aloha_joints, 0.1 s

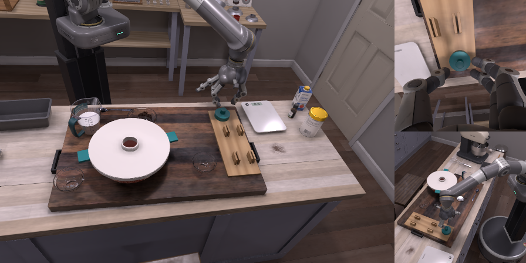R joints -23 60 -13 55 -10 79 127, 754 220 149, 0 0 -100, -74 -68 0, 46, tips 0 -36 176, 30 33 178, 0 33 178, -30 124 157. Torso joints 862. Base. Camera 1213 -575 852, -41 56 -72, 72 68 12
[-0.409, 1.042, -0.224, 0.955, -0.178, 1.377, 2.219, 0.30, 0.000, -0.036, 0.176, 0.030, 0.033, 0.178, 0.000, 0.033, 0.178, -0.030, 0.124, 0.157, 0.862, 0.000, 0.000, 0.000]

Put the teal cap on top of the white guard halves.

[-0.407, 1.085, -0.219, 0.952, -0.155, 1.325, 2.237, 0.30, 0.000, -0.036, 0.176, 0.030, 0.034, 0.178, 0.000, 0.033, 0.178, -0.030, 0.125, 0.157, 0.862, 0.000, 0.000, 0.000]
